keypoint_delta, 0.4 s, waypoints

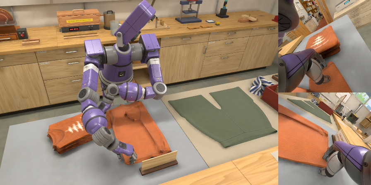R -44 905 664, 2 100 0, 100 -2 7, 32, tips 15 23 125, 21 70 125, 4 70 125, -12 71 121. L -220 904 940, 0 100 0, 65 0 76, 29, tips 15 -25 124, 21 -69 125, 4 -69 125, -13 -70 122. Base. Camera 1721, 1 58 81, 100 -2 0

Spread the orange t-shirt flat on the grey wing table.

R500504500505499500496499500t500503500i500498500m499498500r500497500 L500504500497500497503500503t500497500i500503500m500502500r500503500
